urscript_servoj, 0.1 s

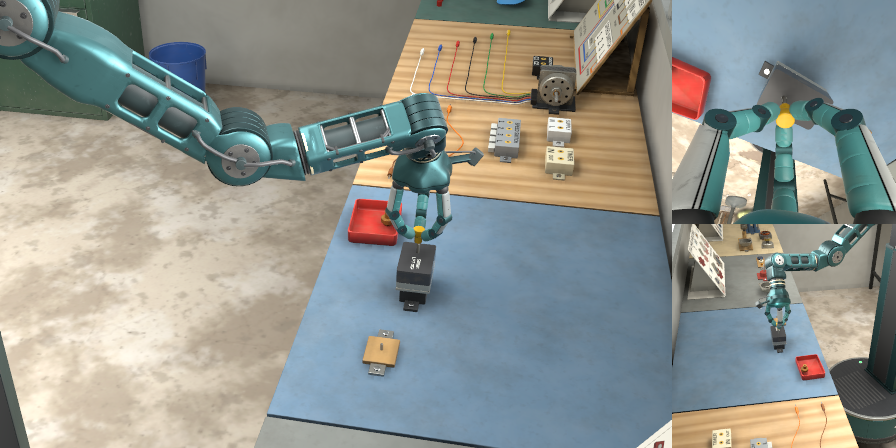R joints -3 45 57 37 -85 114, 631 93 115, 0 1 -100, -33 -94 0, 12, tips 0 -13 152, 13 8 152, -12 7 151. Torso joints 711. Camera 335 -1121 921, 11 83 -54, 99 -13 0
servoj([-0.0475, 0.7806, 0.9894, 0.6471, -1.4876, 1.9933])
rq_move(234)
set_thumb([0.000, -0.013, 0.152])
set_index([0.013, 0.008, 0.152])
set_middle([-0.012, 0.007, 0.151])
set_torso([0.711])

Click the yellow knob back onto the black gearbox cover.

servoj([-0.0481, 0.7811, 0.9815, 0.6465, -1.4796, 1.9881])
rq_move(255)
set_thumb([0.000, 0.006, 0.141])
set_index([-0.012, -0.007, 0.134])
set_middle([0.011, -0.007, 0.135])
